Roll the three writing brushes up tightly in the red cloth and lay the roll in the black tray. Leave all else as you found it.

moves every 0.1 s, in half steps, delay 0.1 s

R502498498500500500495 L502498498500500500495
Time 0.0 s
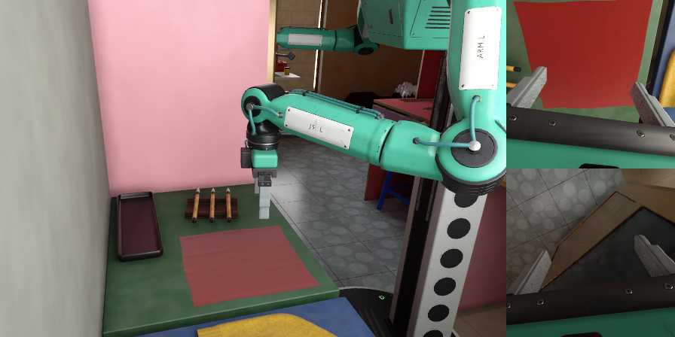C522 R514578651500600501507501400110e607523654 L504597444501600500506500400110e581550391

R506494496500506500500 L504492504500506500500
R514488494500516500492 L506482516500514500491
R524482492500530500500 L509470528500524500500
R532476487500542500490 L511456540500536500489
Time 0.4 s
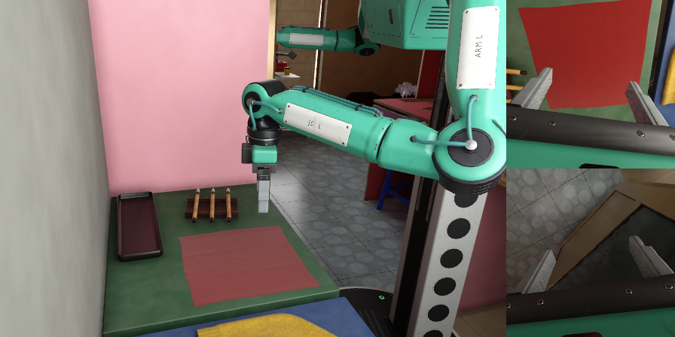C522 R516576650501600500494500400097e610524652 L505593447501600500495500400096e578549391

R536472485500550500500 L513448550500544500500
R538472485500554500490 L513442556500548500489
R540470485500556500500e532506483 L513440558500548500500e442484505
R540470485500556500490e536472507 L513440558502550500490e426468494
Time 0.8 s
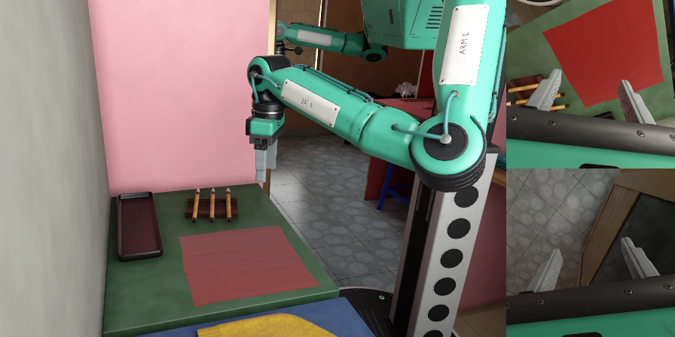C522 R524570647500600500455500411077e617528647 L507581459500600499461499408074e568547392

R540470485500554500500e534464513 L515440556502550500500e416458492
R540468483500556500490e534468509 L515440556500550500489e412452498
R540468483498556500500e532482497 L515440556500548500500e408448506
R540470483498556500490e532482497 L515440558502550498489e408442512
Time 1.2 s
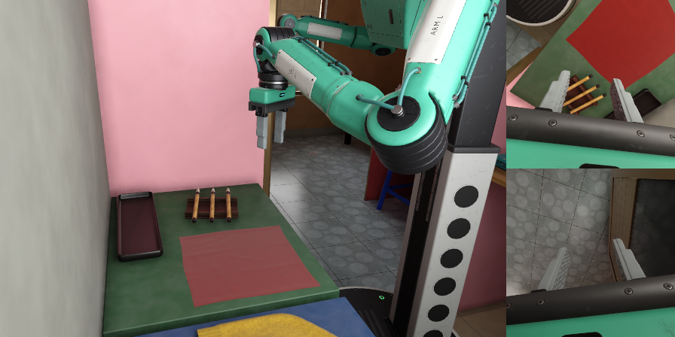C522 R532563644500600500422500437057e625522648 L510568472499600499430499429053e550537391

R540470483500556500500e530494487 L515440558502550498500e406440520
R540470485500554498492e528506479 L513438558500550498491e409436528
R540472485500554498500e528504481 L513440556500548500500e411432532
R536472485500552500495e530484493 L513446552502544500495e419428532
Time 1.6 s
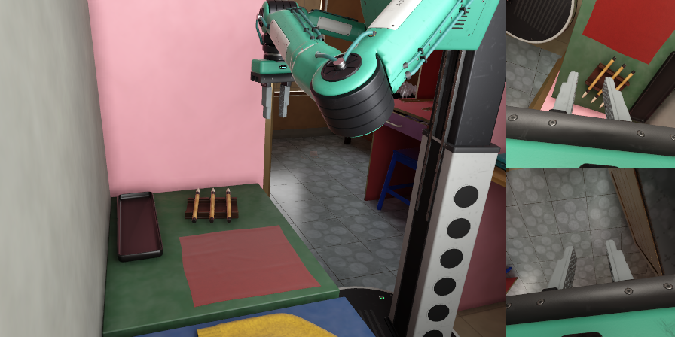C522 R541557641500600500403500475039e632521645 L512555485499600499408499460033e529523397

R532476485500544500500e526482497 L513456542502536498500e433432527
R526480489500532500500e518496492 L509464530500528498500e448440521
R516488492500518500500e508504492 L506478518500516500500e468460513
R506494494500508500500
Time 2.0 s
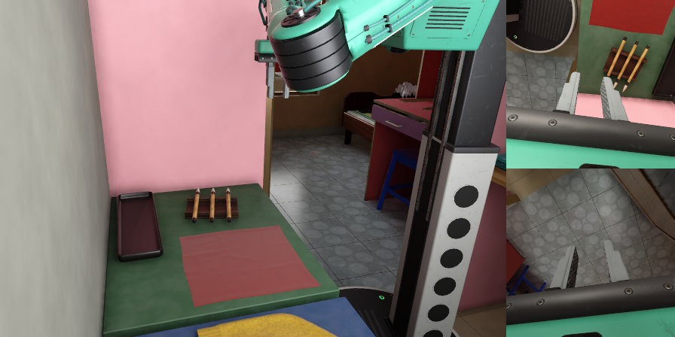C522 R546553639500600500400500499034e637520643 L514548492500600499402500481028e518511401

hold
hold
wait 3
R504496498 L504498498
L504498496
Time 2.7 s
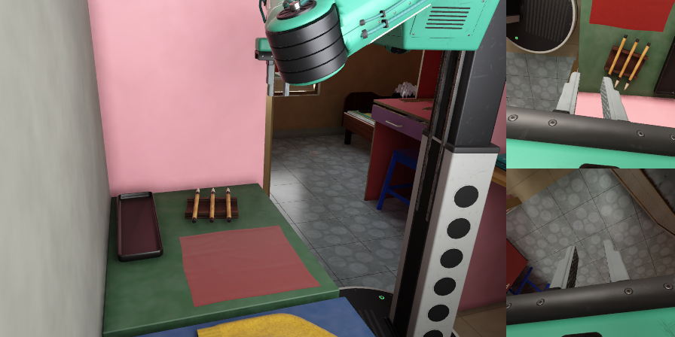C522 R546553639500600500400500500034e637520643 L514548493500600499402500481028e518511401

hold
R504498498
hold
B500501500
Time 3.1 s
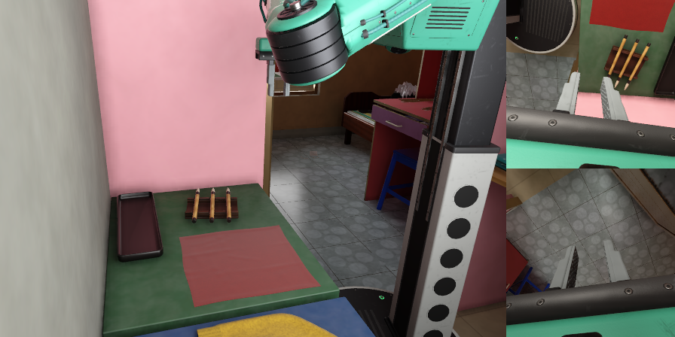C522 R546553639500600500400500500034e637520643 L514548492500600499402500481028e518511401

B499506501
B497515502
B495525503
B493534504
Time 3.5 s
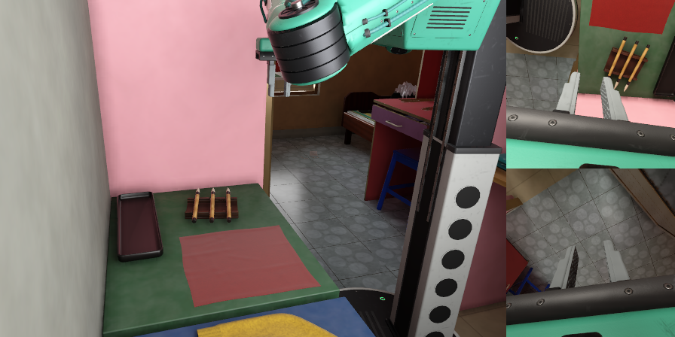C522 R546554635500600500400500500034e638520637 L515548489500600499402500480028e520510394

L504498492502500500500 B492543505
B491550505
B489556506
B488561507
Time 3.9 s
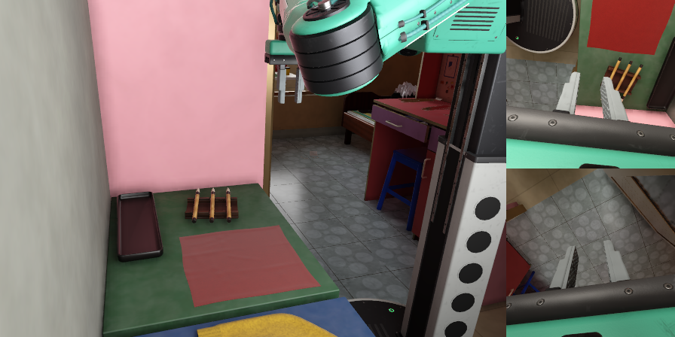C522 R550553614500600500400500499034e641520616 L521548467500600500402500479028e527511372

B488565508
B488566508
B487566508
B487564507
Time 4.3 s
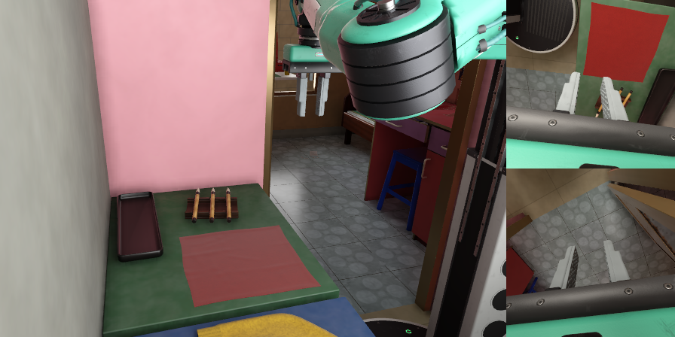C522 R554553584500600500400500496034e646520589 L529548436500600500403500477028e538511342

B488561507
B489557507
B491551506
B492544505
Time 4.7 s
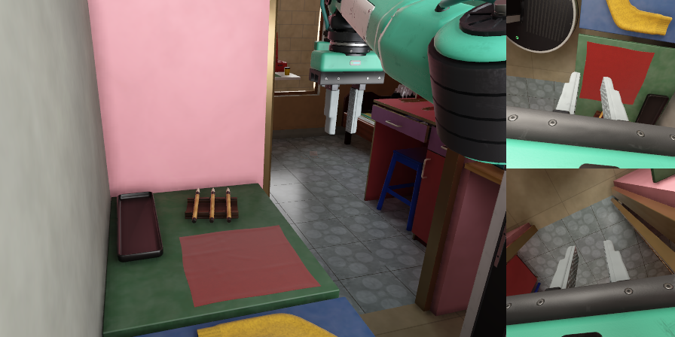C522 R560553557500600500400500494034e651520565 L537548409500600500403500475028e547511316

B493535504
B495526503
B497517502
hold
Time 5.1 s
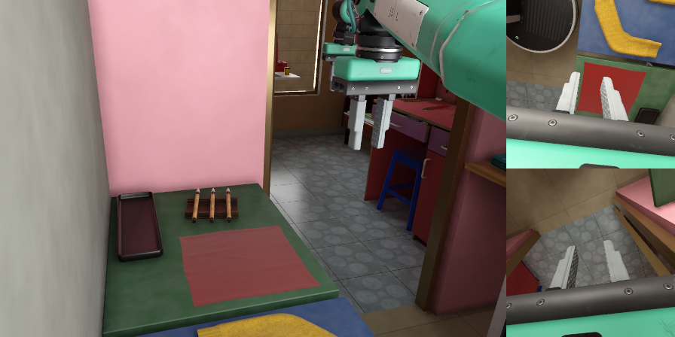C522 R563553542500600501400500493034e653520553 L542548394500600500404500474028e552511303

hold
hold
hold
hold
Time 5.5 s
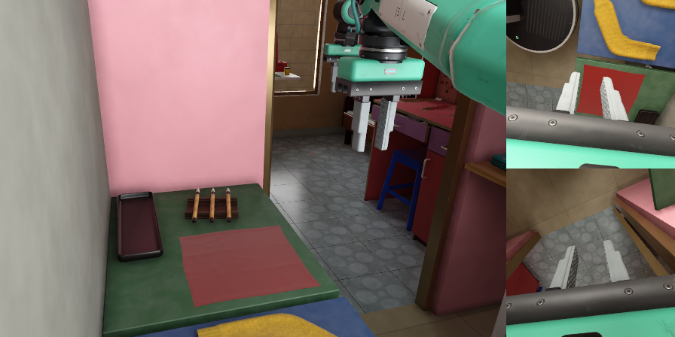C522 R562553542500600500400500493034e653520553 L542548394500600500404500473028e552511303

hold
hold
hold
hold
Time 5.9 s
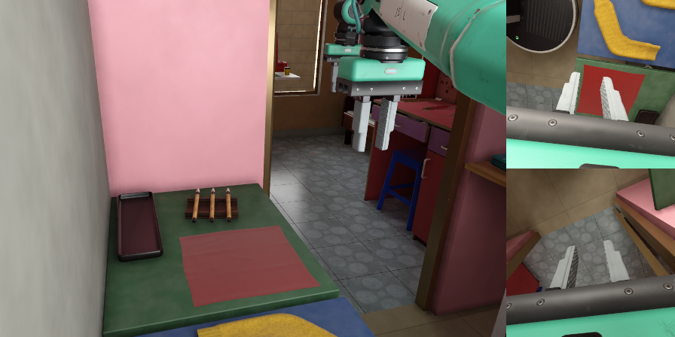C522 R563553542500600500400500493034e653520553 L542548393500600500404500473028e552511303

R502500498 L502502498
R502508498e498510502 L502508498e500510500
R504518498e498522502 L504520496e500522500
R504528498e498534502 L504530498e500532500
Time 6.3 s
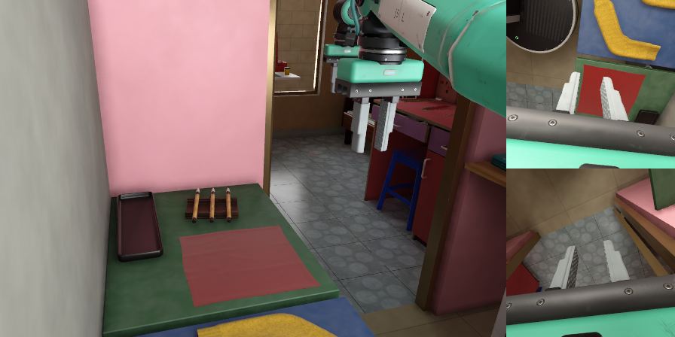C522 R563555542500600500400500493034e654522553 L542549394500600500404500474028e553513303

R502538498e498540500 L502538498e500538500
R502548498e500542500 L502548498e502544500
R502550498e500544500 L502550498e502546500
R502544498e498544500 L502546498e502546500
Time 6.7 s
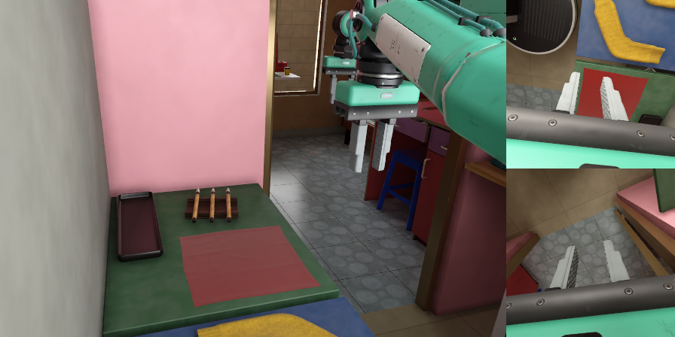C522 R563565542500600500400500493034e654531553 L542559394500600500404500473028e553522303

R502540498e498542500 L502540498e500542500
R504540498e498540500 L502540498e500540500
R504536498e498540502 L504536498e498538500
R502540498e498542502 L504542498e500542500
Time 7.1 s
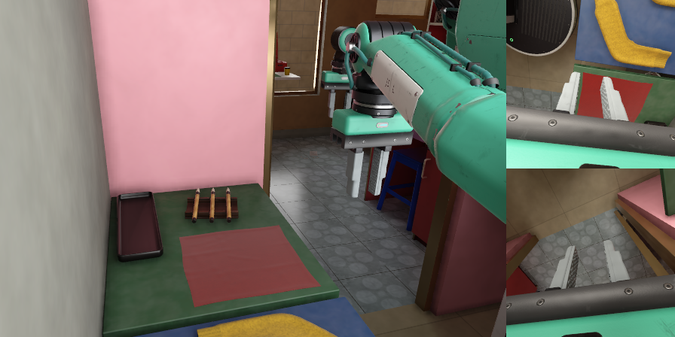C522 R563574542500600500400500493034e654540552 L542569394500600500404500473028e553532303

R502538498e498542502 L502540498e500542500
R502538500e498542500 L502540498e500542500
R502538500e498542500 L502538498e500540500
R502540498e498542500 L502540500e500542500
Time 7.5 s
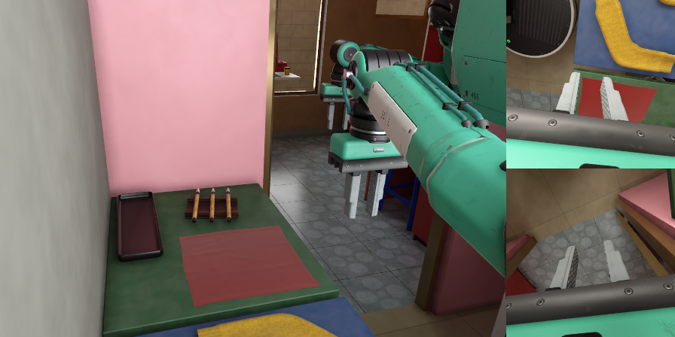C522 R563583542500600500400500493034e654550552 L542578394500600500404500474028e553541303

R502538498e498540502 L502540500e500540500
R502536498e498538502 L502538498e500540500
R502536498e498538502 L502536498e500540500
R502536498e498540502 L502536498e500538500
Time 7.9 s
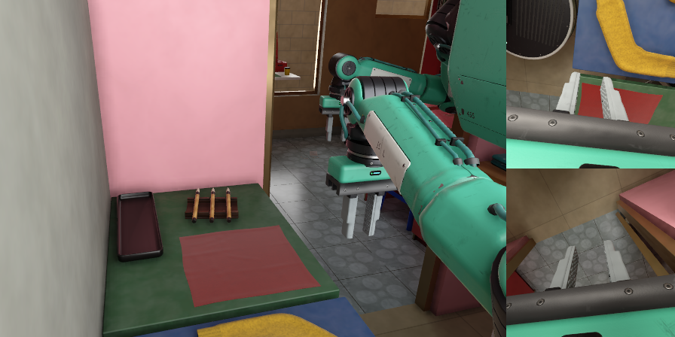C522 R563592542500600500400500493034e654558552 L542587394500600500404500473028e553550303

R502536498e498540502 L502536498e498538500
R502536498e498540502 L502538498e498540500
R502532500e498540502 L502534498e498538500
R502522500e496536504 L504524498e496532502
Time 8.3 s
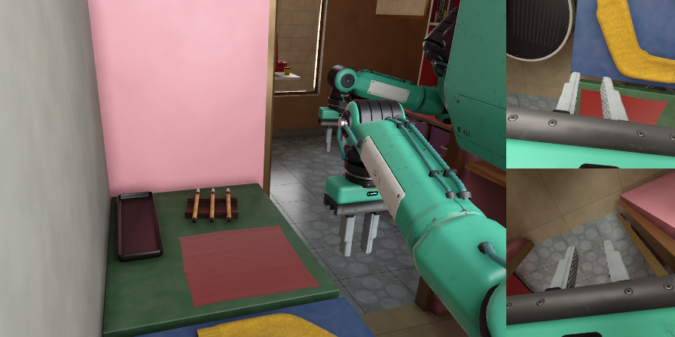C522 R563601542500600500400500493034e654567553 L542595394500600500404500474028e553558303

R502512498e496520502 L502512500e496520502
hold
hold
hold
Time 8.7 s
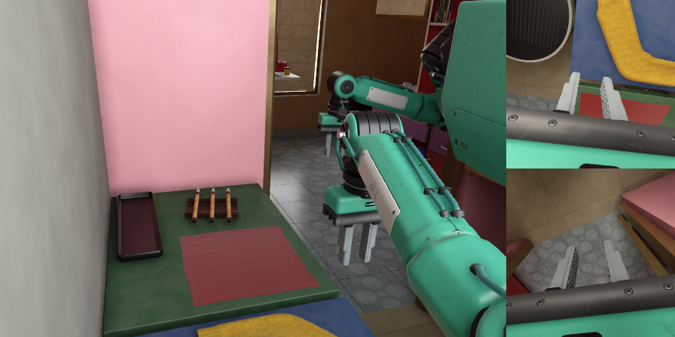C522 R563603542500600500400500493034e653570553 L542597394500600500404500474028e552561303

hold
R484502490 L502500498
R464506481e457498527
R439510473e433472551
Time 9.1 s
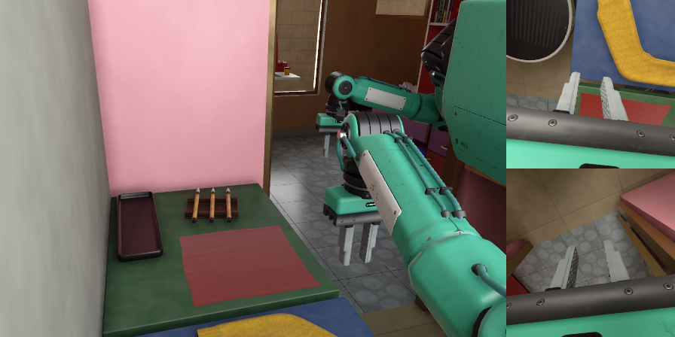C522 R559604540500600500400500493034e649570555 L542598394500600500404500473028e553561303

R423514466e411466560
R413514460e393476550
R409514456e385484540
R407514454498500502500
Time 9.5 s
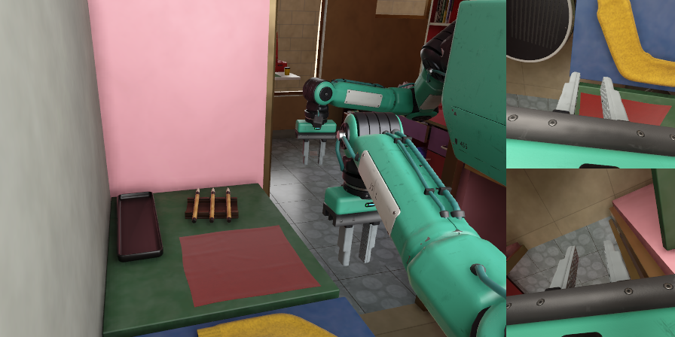C522 R541607532501600501400501493034e626563567 L542598394500600500404500474028e553561303

R407514454
R413512458e390478514
R421512464e402490502
R423512464e412526480
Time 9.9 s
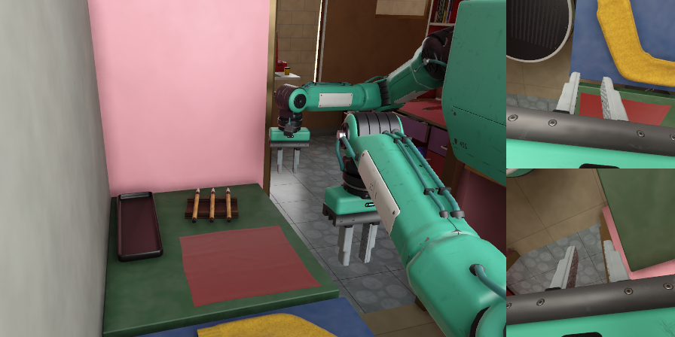C522 R522611524501600501400501493034e602560569 L542598394500600500404500474028e553561303

R417514458498498502500e411546466
R411514456e409552454
R407514456
R409514454
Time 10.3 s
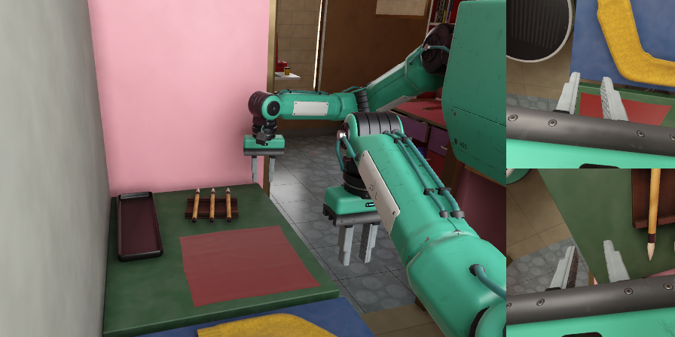C522 R503614515501600500400501493034e583570560 L542597394500600500404500474028e552561303

R413514456
R423512462
R443508471
R466504481
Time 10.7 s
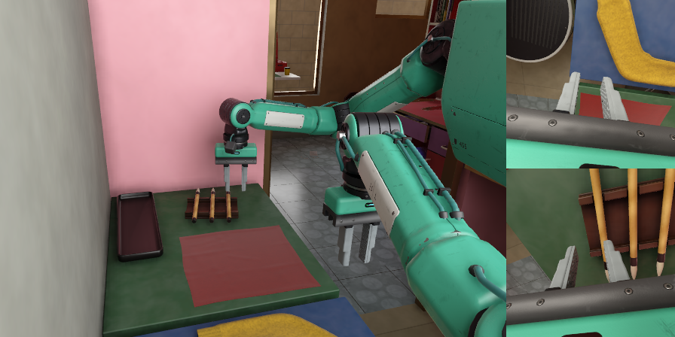C522 R486618507500600500400500493034e568577548 L542598394500600500404500474028e552561303

R486500490
R498498496
hold
hold
R502520502
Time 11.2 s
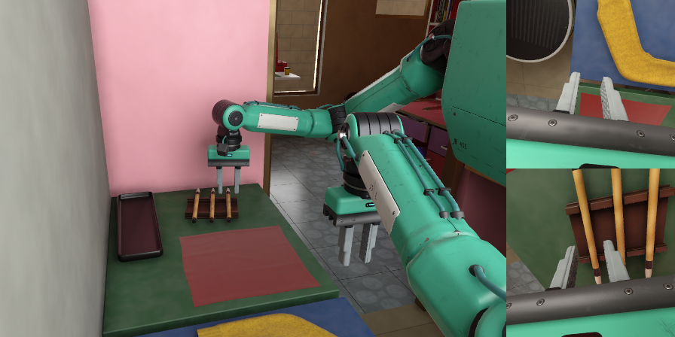C522 R484618506500600500400500493034e567578546 L542598394500600500404500474028e553561303

R504540506
R504542504
R502532500
R502518498
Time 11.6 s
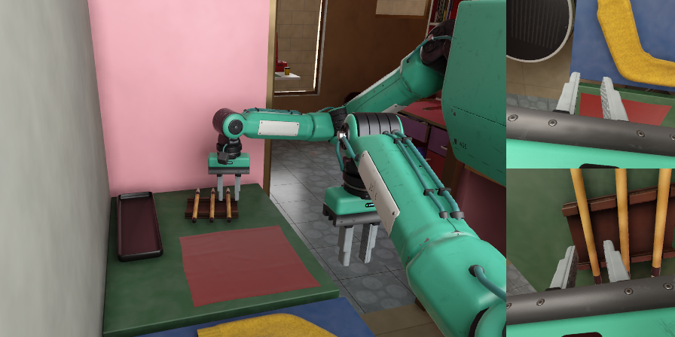C522 R484625507500600500400500493034e568580545 L542598394500600500404500474028e553561303

R502504498500500500500
R502498500
R502498500500500500474
hold
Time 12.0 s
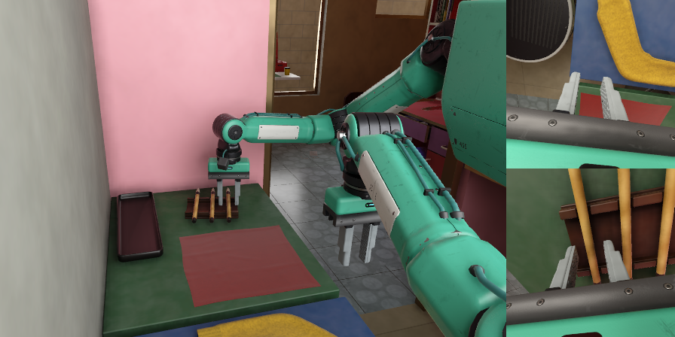C522 R484627507500600500400500493032e569581545 L542598394500600500404500474028e553561303

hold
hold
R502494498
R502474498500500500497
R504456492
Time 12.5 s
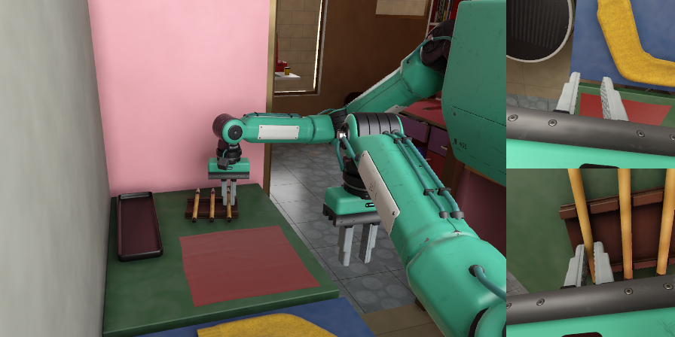C522 R484627507500600500400500493010e568580545 L542598394500600500404500474028e552561303

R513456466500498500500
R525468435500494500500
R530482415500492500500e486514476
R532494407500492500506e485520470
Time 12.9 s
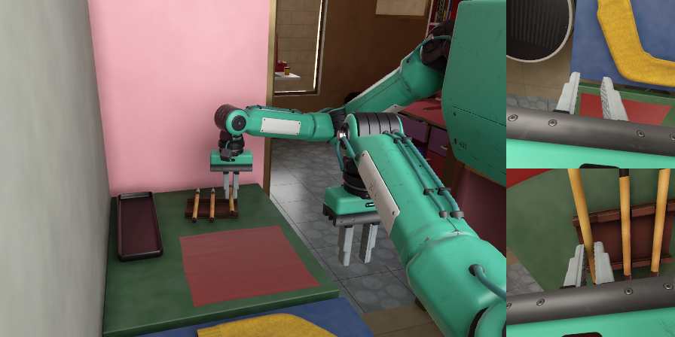C522 R487619498500600500400500490011e566581543 L542598394500600500404500474028e553561303

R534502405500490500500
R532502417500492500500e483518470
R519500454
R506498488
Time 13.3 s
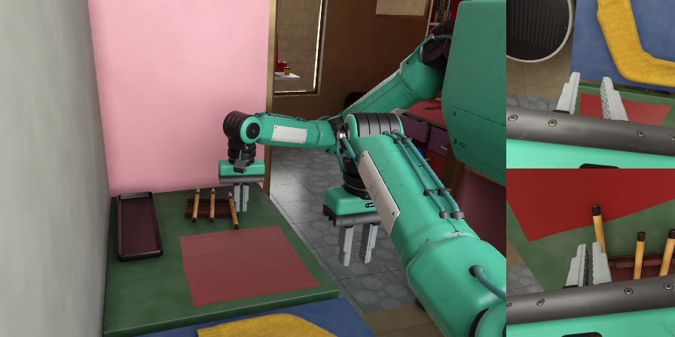C522 R494619480500600500401500484007e564585537 L542598393500600500404500474028e552561303

hold
R500498502500500500507
R496494518
R489488540500502500513
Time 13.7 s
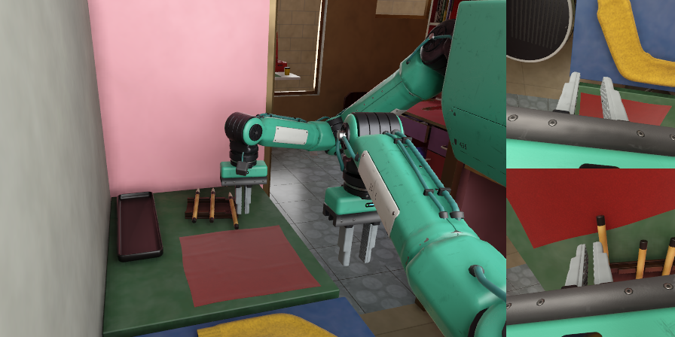C522 R494619480500600500401500484014e564584538 L542598394500600500404500474028e552561303

R481484564
R476482581500504500507
R477484572
R485486552
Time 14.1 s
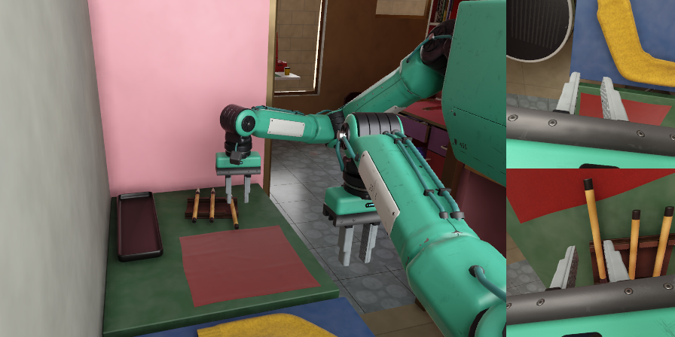C522 R489616494500600500401500487034e566579544 L542598394500600500404500474028e552561303

R493490526
hold
hold
hold
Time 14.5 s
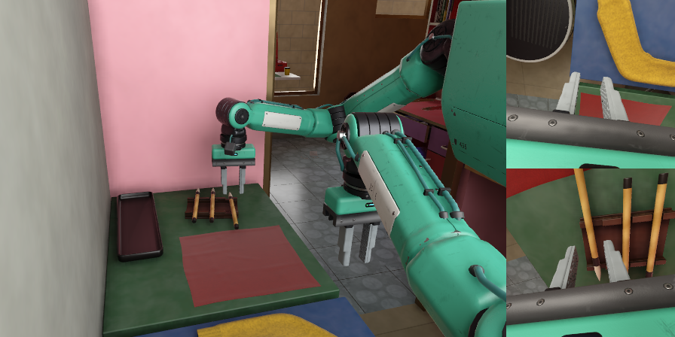C522 R487615499500600500401500487034e566578546 L542598394500600500404500474028e552561303

R502524498500502500500
R502548500
R502552500
R502542498
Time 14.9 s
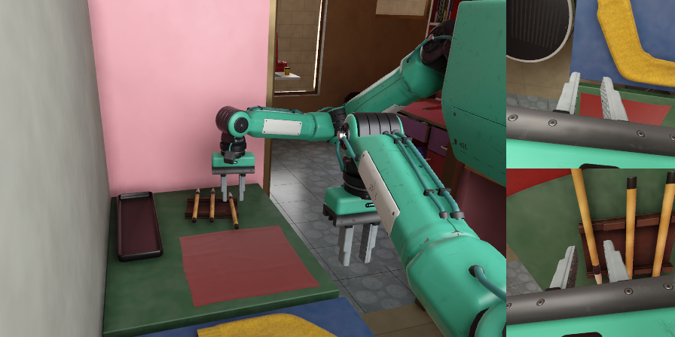C522 R487623500500600500401500487034e568580545 L542598394500600500404500474028e552561303

R502522498500500502500
hold
R502498500
R502498500500500500474
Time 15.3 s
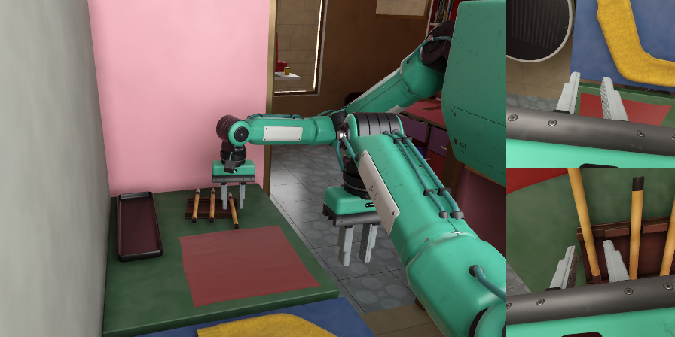C522 R487626500500600500401500487034e568581544 L542598394500600500404500474028e552561303

hold
hold
R502498498
R502494498
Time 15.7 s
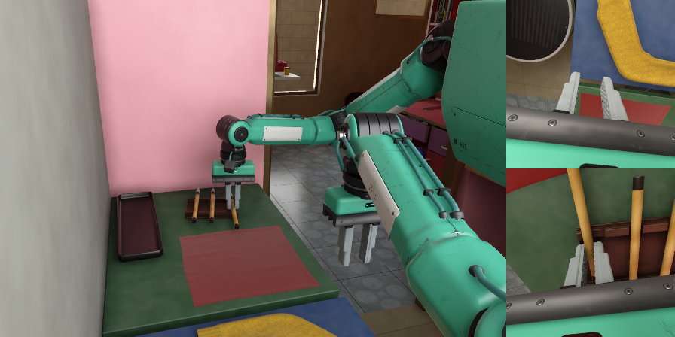C522 R487626500500600500401500487010e568581544 L542598394500600500404500474028e552561303

R502476498500500500497
R504456492
R513456466500498500500e484494496
R523468436500494500500
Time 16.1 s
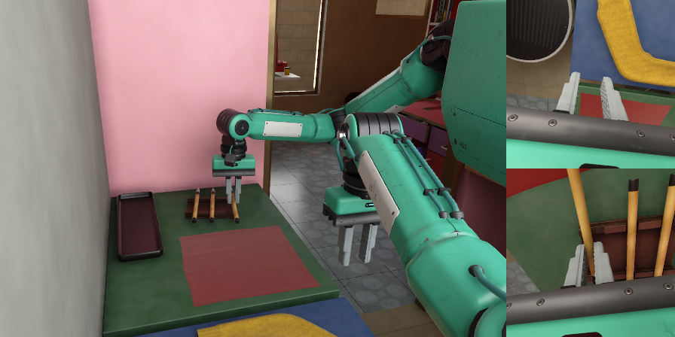C522 R488620497500600500401500487010e567580544 L542598394500600500404500474028e552561303

R530486417500492500500
R532498409500494500500
R532504405500494500500e477516464
R534504405500492500500e469504471
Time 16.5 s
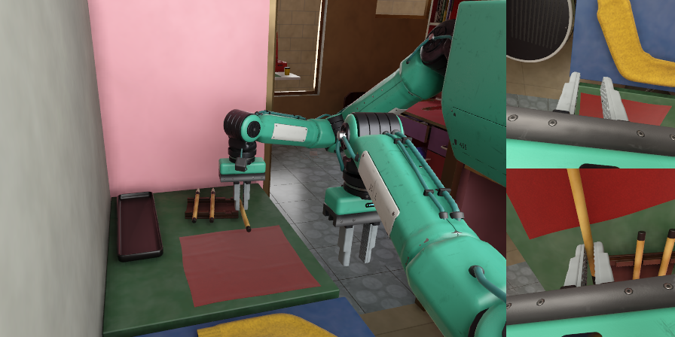C522 R495619478500600500402500482010e563584538 L542598394500600500404500474028e552561303

R534504407500492500500e473512463
R534504405498492500500e469512459
R532508407498494500500e467506463
R528512419500494500500e475512459
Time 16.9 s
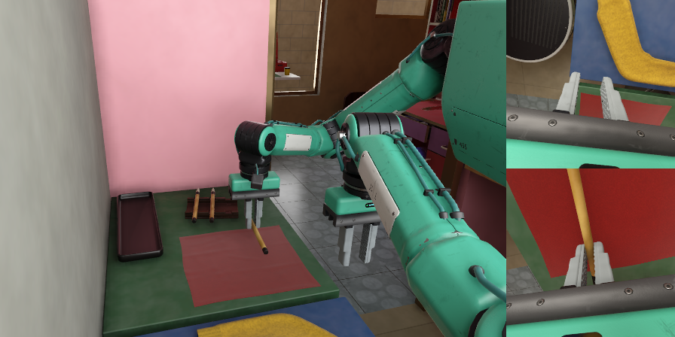C522 R502621458499600500403499476010e557586530 L542598394500600500404500474028e552561303

R521526448e491516466
R512534478
R504524496
hold
